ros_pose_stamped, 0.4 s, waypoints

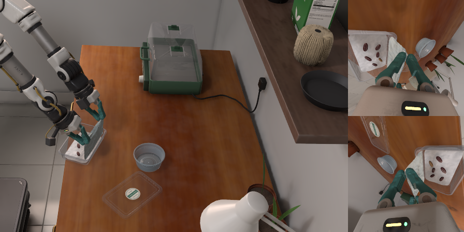R 530 -174 109, 60 -8 -80, -76 28 -59, 1. L 575 -53 109, 53 -27 -80, 76 -27 59, 1. Camera 642 -1236 1141, 12 75 -65, 99 -8 9
right_pose: {position: {x: 0.5296, y: -0.1739, z: 0.1085}, orientation: {x: -0.559, y: 0.765, z: -0.219, w: 0.231}}
right_gripper: {position: 0.0013}
left_pose: {position: {x: 0.5746, y: -0.0527, z: 0.1088}, orientation: {x: 0.783, y: 0.537, z: 0.152, w: 0.274}}
left_gripper: {position: 0.0013}

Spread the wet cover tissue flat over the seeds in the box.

right_pose: {position: {x: 0.5138, y: -0.1684, z: 0.0877}, orientation: {x: -0.560, y: 0.769, z: -0.207, w: 0.229}}
right_gripper: {position: 0.0000}
left_pose: {position: {x: 0.5589, y: -0.0471, z: 0.0872}, orientation: {x: 0.786, y: 0.539, z: 0.146, w: 0.267}}
left_gripper: {position: 0.0000}
